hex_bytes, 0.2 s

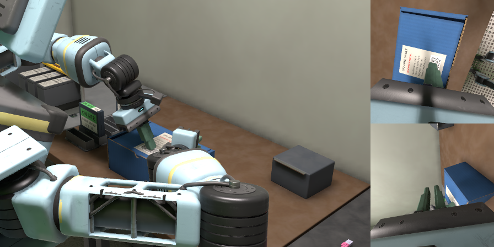R 34 555 1064, 30 19 94, -10 98 -16, 12. L -79 625 1188, 34 94 0, -67 25 -69, 0. Base. Camera 733, 1 43 90, 100 -2 0

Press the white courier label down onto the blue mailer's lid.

9297B07C17F17D580986F7F8805808800800800FF8800800800
